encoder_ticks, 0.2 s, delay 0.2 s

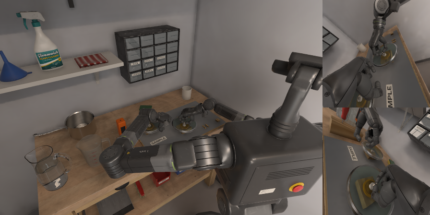R joints 52 2 -53 68 60 -55 -23, 524 141 58, 5 22 -97, 39 90 22, 0, tips 18 35 106, 19 56 108, 6 44 71, -10 40 64, -22 39 57. L joints 36 69 -42 109 86 -46 -19, 454 275 104, 12 -13 -98, -70 69 -18, 16, tips 17 -25 106, 17 -69 108, 6 -43 74, -10 -40 66, -21 -39 60. Torso joints 365. Base. Camera -356 409 836, 81 -11 -58, -14 -99 -1
2642,2068,1442,2820,2736,1426,1791,0,18,35,106,19,56,108,6,44,71,-10,40,64,-22,39,57,2456,2833,1568,3285,3025,1530,1837,16,17,-25,106,17,-69,108,6,-43,74,-10,-40,66,-21,-39,60,365,0,0,2048

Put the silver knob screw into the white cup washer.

2640,2069,1442,2820,2736,1427,1790,0,18,36,105,18,55,107,6,44,71,-10,40,64,-21,39,58,2456,2833,1568,3284,3025,1530,1837,16,17,-25,106,17,-69,108,6,-44,74,-10,-40,65,-21,-39,59,365,0,0,2048
